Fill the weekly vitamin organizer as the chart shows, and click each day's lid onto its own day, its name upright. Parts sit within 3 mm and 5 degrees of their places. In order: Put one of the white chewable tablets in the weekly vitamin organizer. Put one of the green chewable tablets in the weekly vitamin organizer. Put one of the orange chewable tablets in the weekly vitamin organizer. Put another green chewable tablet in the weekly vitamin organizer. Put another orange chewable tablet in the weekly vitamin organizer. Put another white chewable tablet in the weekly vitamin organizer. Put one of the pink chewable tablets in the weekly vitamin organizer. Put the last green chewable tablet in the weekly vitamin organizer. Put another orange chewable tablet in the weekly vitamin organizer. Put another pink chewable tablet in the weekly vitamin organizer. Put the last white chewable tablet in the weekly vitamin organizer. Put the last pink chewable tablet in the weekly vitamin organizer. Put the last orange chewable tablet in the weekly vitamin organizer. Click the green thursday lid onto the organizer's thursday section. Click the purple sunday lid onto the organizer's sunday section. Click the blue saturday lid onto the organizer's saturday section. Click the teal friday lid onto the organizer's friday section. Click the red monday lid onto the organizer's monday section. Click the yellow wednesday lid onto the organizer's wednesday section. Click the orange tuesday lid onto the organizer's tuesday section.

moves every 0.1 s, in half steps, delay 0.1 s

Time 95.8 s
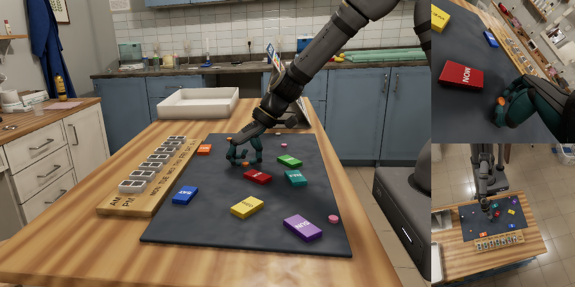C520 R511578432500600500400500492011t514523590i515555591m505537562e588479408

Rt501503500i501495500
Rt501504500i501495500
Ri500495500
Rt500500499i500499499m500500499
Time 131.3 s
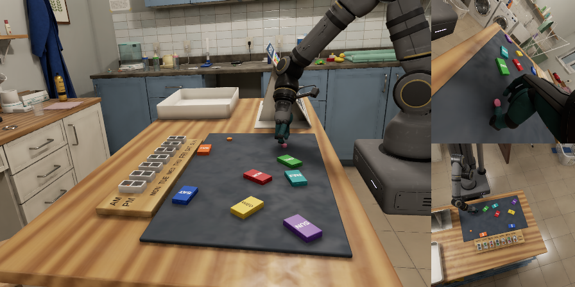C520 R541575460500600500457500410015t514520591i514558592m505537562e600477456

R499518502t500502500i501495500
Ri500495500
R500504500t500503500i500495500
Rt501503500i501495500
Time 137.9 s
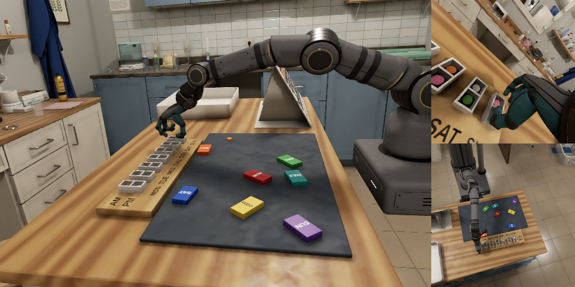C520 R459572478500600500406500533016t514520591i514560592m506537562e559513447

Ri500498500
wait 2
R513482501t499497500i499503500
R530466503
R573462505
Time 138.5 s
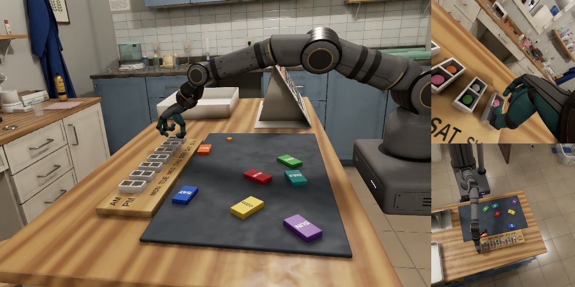C520 R460571478500600500406500533017t514519591i514560592m506537562e559512447

R616472507
R655484508498500499500
R675496508
R676508506
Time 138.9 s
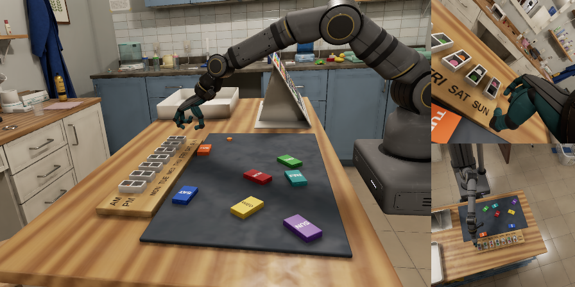C520 R477567479499600500406499534020t513517591i514561592m506537562e568496445

R659520505
R621532505
R580540504
R542534504
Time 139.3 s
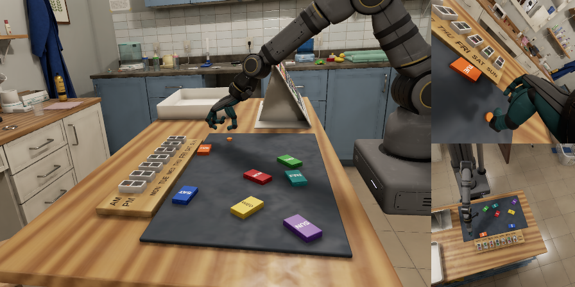C520 R499570480499600500406499533020t513517591i514561592m506537562e585482446

hold
hold
R504504502
hold
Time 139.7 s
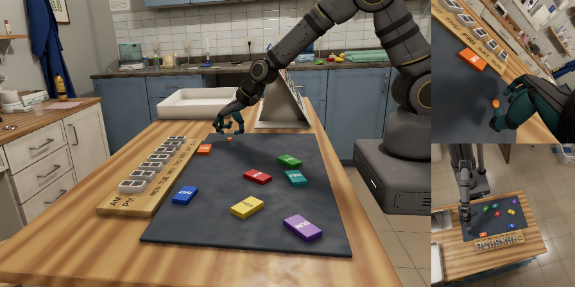C520 R503573480500600500406500533020t513517591i514561592m506537562e587481448

hold
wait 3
R500510500t501505500i501495500
R497522501
R497528501i501495500
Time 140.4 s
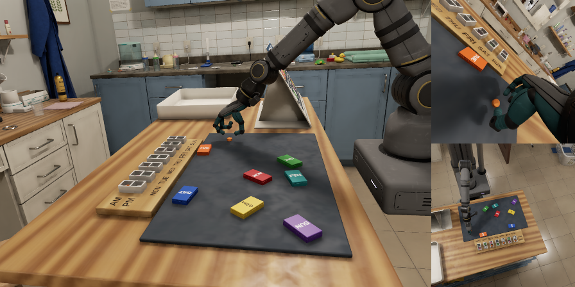C520 R503574480500600500406500533017t514519591i514559592m506537562e587481448

R497526501i500495500
R499518502t500502500i500495500
Ri500495500
Rt500503500i501495500
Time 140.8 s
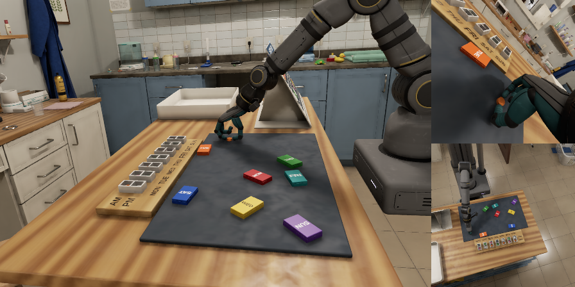C520 R503578480500600500406500533009t514523591i515553592m506537562e585483449

Rt500503500i500495500
R500500500t500504500i500495500
Rt500500499i500499499
Rt500501498i500498498m500500498
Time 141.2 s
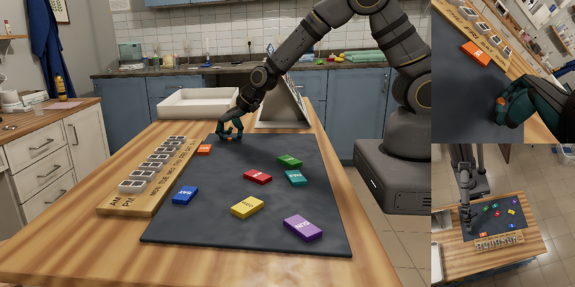C520 R503578480500600500406500534006t514525591i515550592m506537562e585483450

Rm500500497
Rt501503499i501497499
Rm500500497
hold
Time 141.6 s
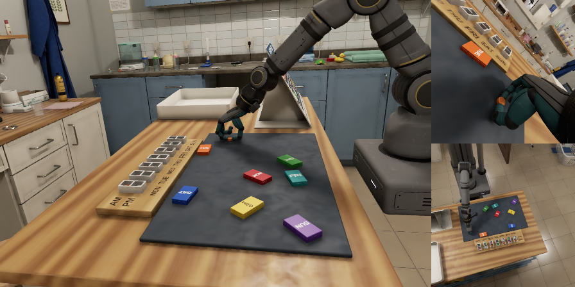C520 R503578480500600500406500533006t515525590i515550591m506537559e585483450

Rt500502499i500497499
hold
hold
R497476501
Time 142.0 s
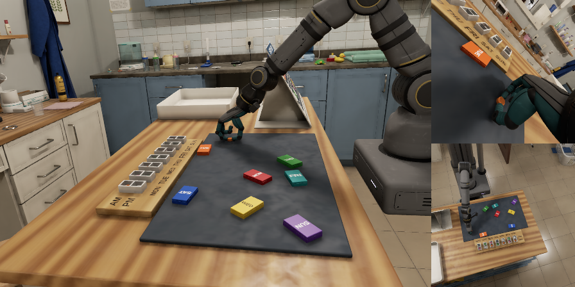C520 R503578480500600500406500533006t515525590i515550592m506537558e585483450

R489454499
R455436497500496500500e492502470
R416436492500494500500
R373452490500490500500
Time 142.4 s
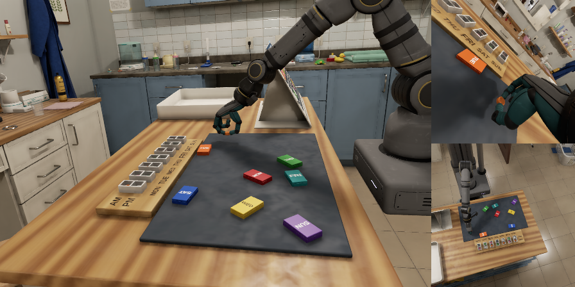C520 R500572480500600500405500533006t515525590i515550592m506537557e585482447

R348472485500488500500
R346488484502486501500
R359500486502488501500
R390514489501490503500
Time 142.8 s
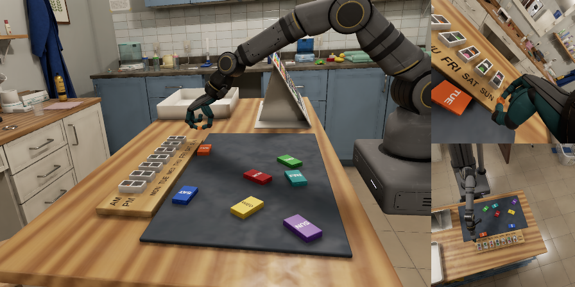C520 R478567478501600500404501527006t515525590i515550592m506537557e573491445

R424522493
R458520496
R480514500499498502500
hold
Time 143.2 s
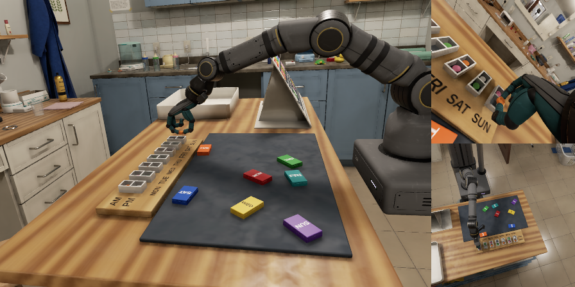C520 R466570477500600500403500524006t515525590i515550592m506537557e564503447

R497502501
hold
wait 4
R502504501
R501508503
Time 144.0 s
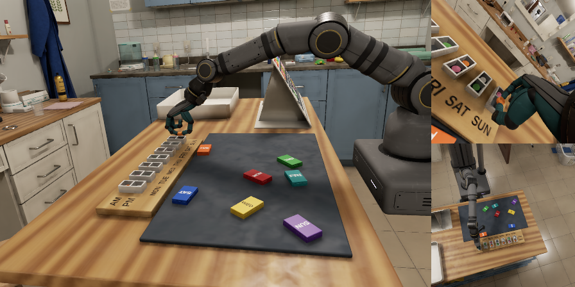C520 R466570477500600500403500523006t515525590i515550592m506537557e563504447

R499510502
R499510502
hold
hold
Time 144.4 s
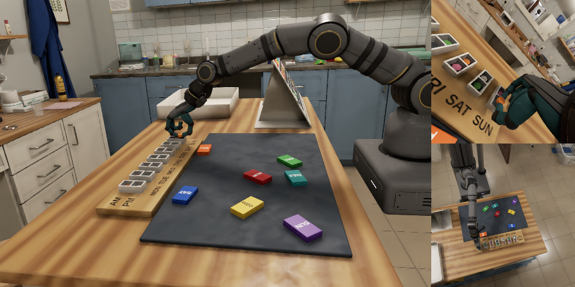C520 R466572477500600500403500523006t515525590i515550592m506537557e563504448

hold
hold
Rt500501500i501498499
Rt500499500i500499500
Ri500501500
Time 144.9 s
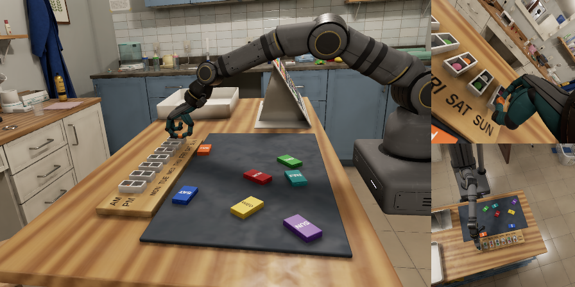C520 R466572477500600500403500523006t515525591i515550592m506537557e563505448

Rt500498500i500502500
Rt500498500i500503500
Rt499497500i499503500
Rt499496500i499507500m500500502
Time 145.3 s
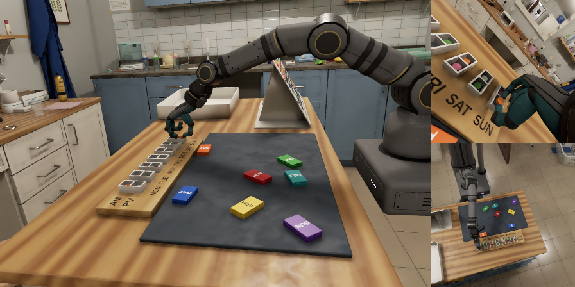C520 R466572477500600500403500523009t515523591i515552592m506537557e563504448

Rt499498500m500500503
Rm500500504
hold
R502490501
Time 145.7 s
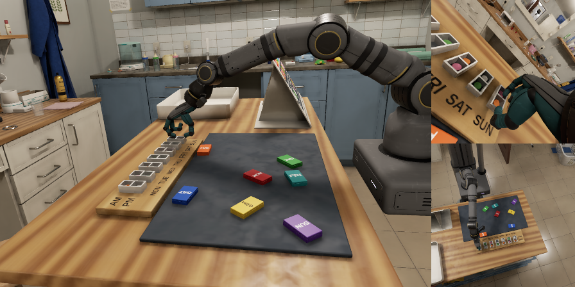C520 R466572477500600500403500523015t514520591i514558592m506537561e563505448

R502474501
R502458501m500500501
R500452500
R500460500
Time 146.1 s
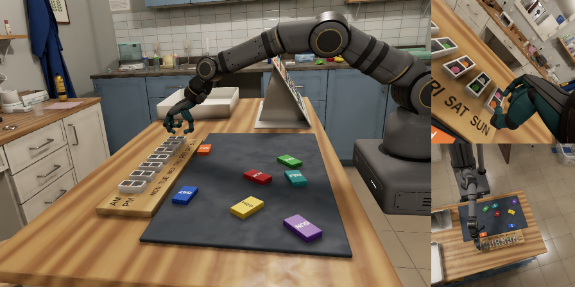C520 R466568477500600500403500523015t514520591i514559592m506537562e563503448

R500472500
hold
hold
hold
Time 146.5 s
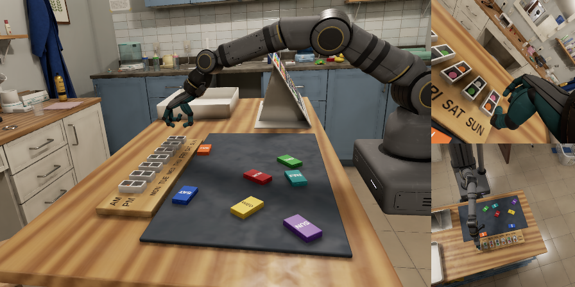C520 R466564477500600500403500523015t514520591i514559592m506537562e564502447

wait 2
Rt501498503i500503504m499500503
Rt501490511i500513512m499504519
Rt502480514i501524513m499523537
Rt501475510i503526507m499544538
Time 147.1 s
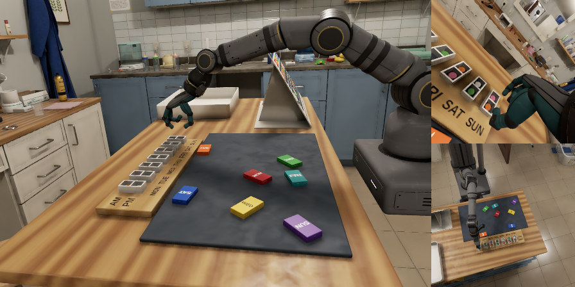C520 R466564477500600500403500523025t515515597i514567601m505537573e564502447

Rt499479503i504515501m500544524
Rt497488499i505506499m502535508
Rt498494499i504503500
hold
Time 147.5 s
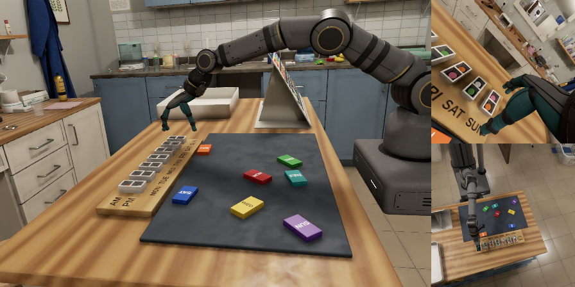C520 R466564477500600500403500523081t514492604i518587605m505585606e564502447

hold
hold
R499500502e502498510
Re506496520
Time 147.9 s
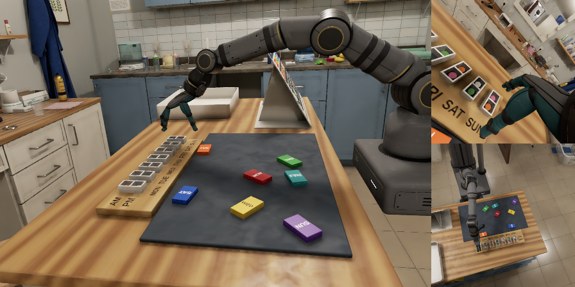C520 R466564477500600500403500523081t513490603i520587605m505589606e564502447

R501500503e509494533
Re511494538
Re510494540
R506496492500502500500t500505501i500496500m500496499
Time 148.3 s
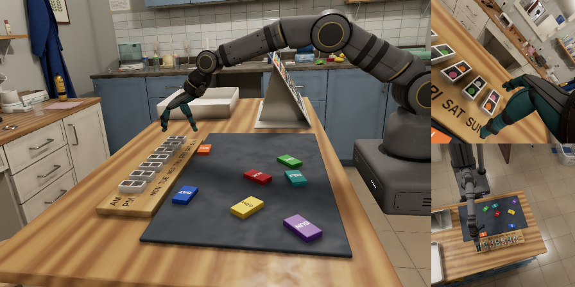C520 R466564477500600500403500523081t513490603i520587605m505589606e565502451

R520492476500506500500i500496500e523470502
R541492449500516500500m500496500e537448468
R572494416500528500500t499506501i500502499m500499500e555428433
R596496388500538500500t499500500i500505498m500499500
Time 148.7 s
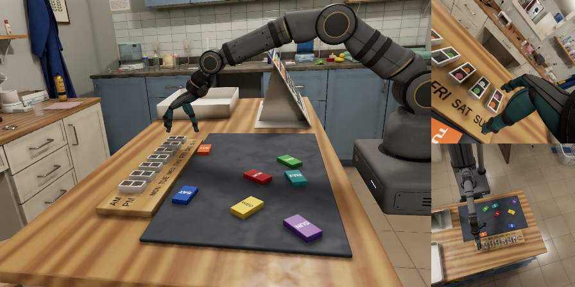C520 R469564473500600500404500528075t513495604i520580607m505585605e568498453

R613496369500548500500t500502500i500506498m500498500
R625496362500552500500t500498499i500503498m500499500
R632496363500556500500t500499500i500499500
R639498366500558500500i501502499
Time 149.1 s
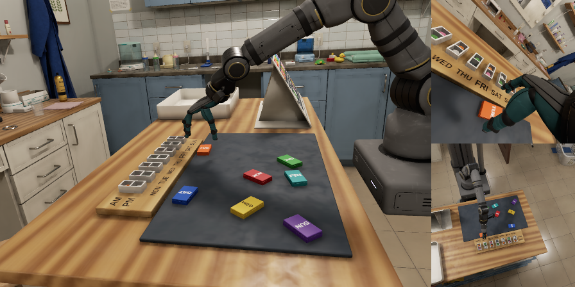C520 R486563453500600500413500549074t513496604i519581607m505584605e579486436

R646498376500558500500
R656498391500558500500
R668498417500558500500
R672504447501554498500
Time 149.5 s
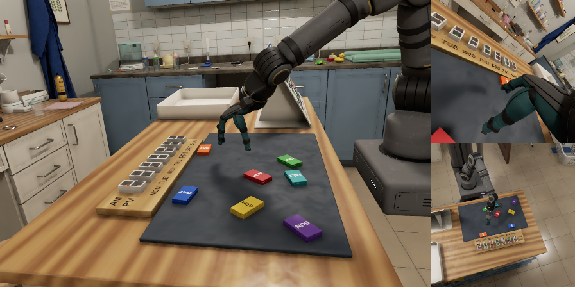C520 R508563434499600500431500573074t513495605i520580607m505584605e595480425

R668512485501546498500
R643524509501534498500
R604534522501522498500
R568536520
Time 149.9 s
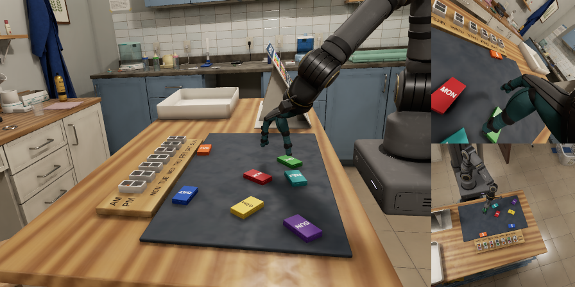C520 R532565430499600500450500586074t513495605i520580607m505584605e608475432

hold
R516514508
hold
hold
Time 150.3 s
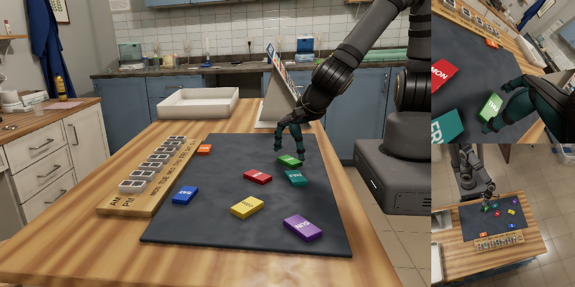C520 R538569432499600500453500588074t513495605i520580607m505584605e610474435

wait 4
R497500501
hold
hold
hold
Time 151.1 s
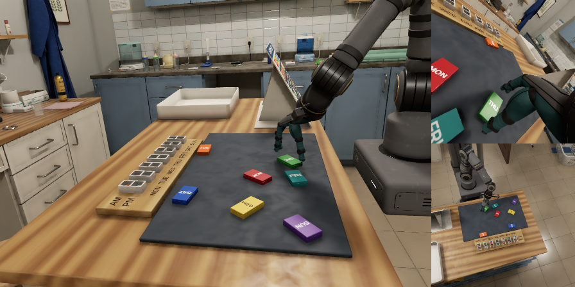C520 R538569432500600500453500588074t513495605i520580607m505584605e610474435

R499510502t500502500i500505498m500497500
R497522501t500504500i500503498m500495500
R497528501t500504500i500502498m500495500
R497526501t500504499i500502498m500495500
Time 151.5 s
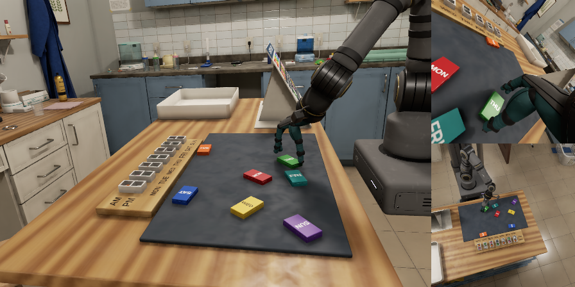C520 R538571432500600500453500588070t513498605i520580607m505580605e609474434

R499518502t500504499i500503498m500495500
Rt500504500i500503498m500495500
Rt500506500i500508498m500495500
Rt500506500m500495500
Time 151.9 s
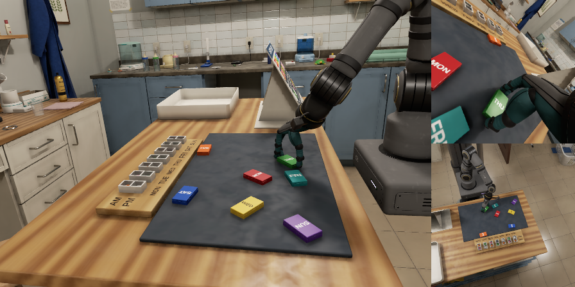C520 R538574432500600500453500588062t513502604i520579607m505575605e608475431

Rm500495500
Rt500505500i500501500m500498500
Rt500515499i500493501m500493499
Rt501525497i500488503m500488498
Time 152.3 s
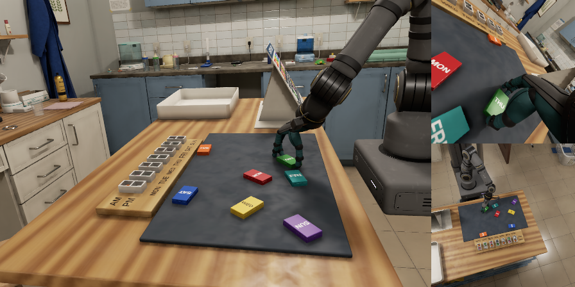C520 R538574432500600500453500588062t513506604i520586605m505573605e608475431

Rt501527496i500488502m500486497
Rt501526495i499490501m500481496
Ri499492500m500479496
Rt500525495
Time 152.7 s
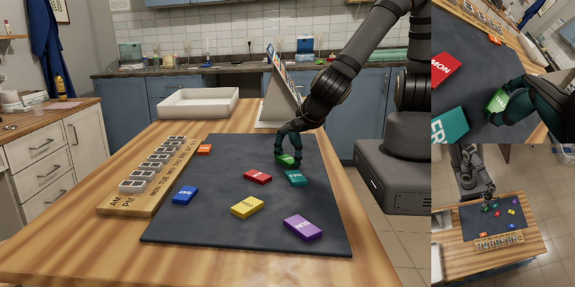C520 R538574432500600500453500588053t514510604i519576607m505575605e608475431

Ri500493500
hold
hold
R496478498
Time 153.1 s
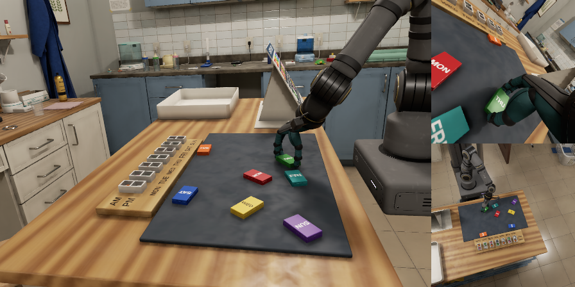C520 R538574432500600500453500588053t514510605i520576607m505574605e608475431

R490458489
R467442463500492500500
R439442437501484498500
R403454420501472498500
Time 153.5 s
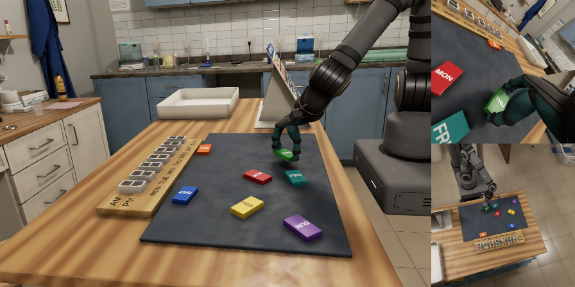C520 R536568429500600500451500587053t514510605i520576607m505574605e609474433

R373468422500462500500
R349482446500452500500
R335492477499444502500
R328498511499440502500t499526495
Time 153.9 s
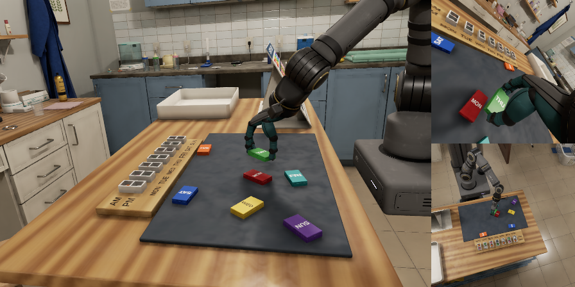C520 R517563418501600500435500576053t514510605i520576607m505574605e603478423

R326500539499440502500
R330500558499440502500
R332500572499440502500
R335500580498442504500
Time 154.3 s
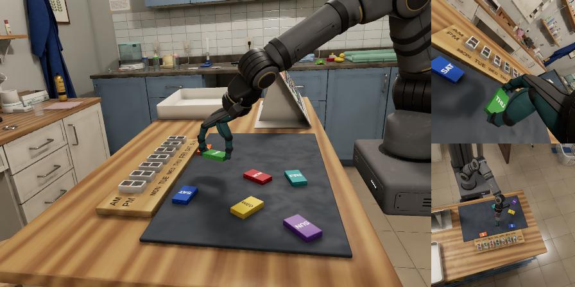C520 R491563422502600501415501553053t513510605i520576607m505574605e588485420

R338500584498444504500
R350502581498448504500
R367504573498454504500
R402514560497466503500
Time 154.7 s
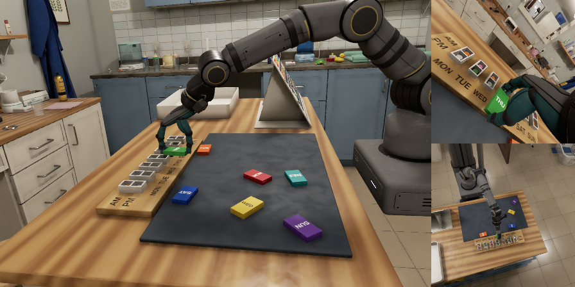C520 R467564433502600501403501526053t513510605i520576607m505574605e570495431

R433520544
R463520527
R482512516498496504500
hold
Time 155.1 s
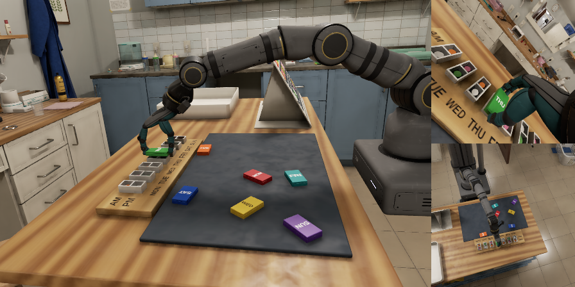C520 R457566439501600500401501515053t513510605i520576607m505574605e561508440

hold
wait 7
R502498501
hold
hold
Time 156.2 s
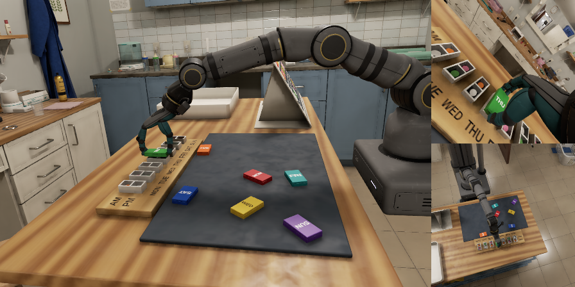C520 R456567440500600500401500514053t513510605i520576607m505574605e560509440

hold
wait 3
R501502498505502498500
R502506496511504496500
R500508496
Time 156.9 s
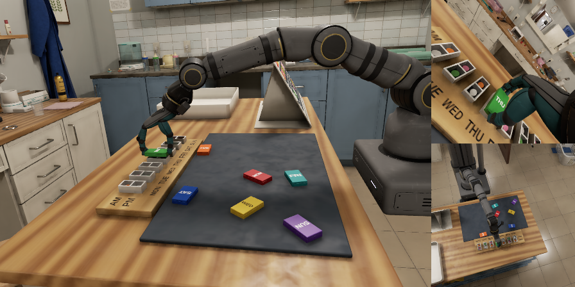C520 R456567440500600501401500514053t513510605i520576607m505574605e560509440

R499510497
R500512500503502499500
R502512501
R502512501
